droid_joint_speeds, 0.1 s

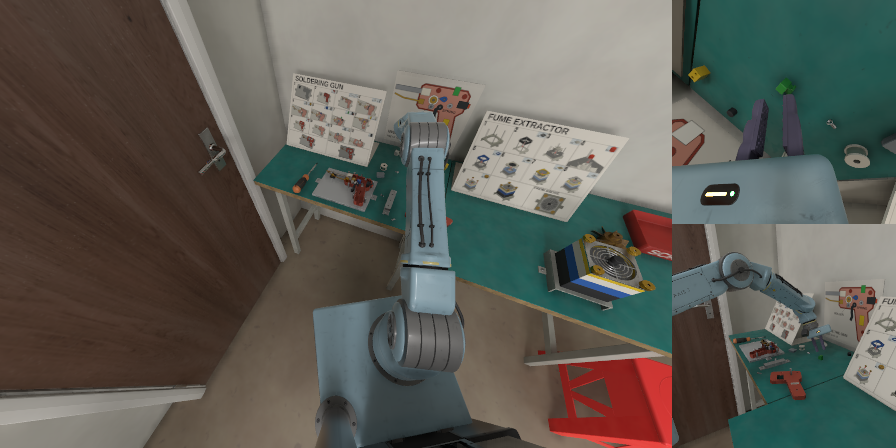R joints 14 65 -5 56 -41 70 -46, 693 -267 49, -10 -38 -92, -37 87 -32, 18. Torso joints 512. Head -9 55. Camera 12 174 688, 57 -9 -82, -15 -99 0

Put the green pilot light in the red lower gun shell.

[0.27, 0.02, 0.20, -0.18, 0.57, 0.13, 0.54, 0.74, 0.000, 0.00, 0.00]
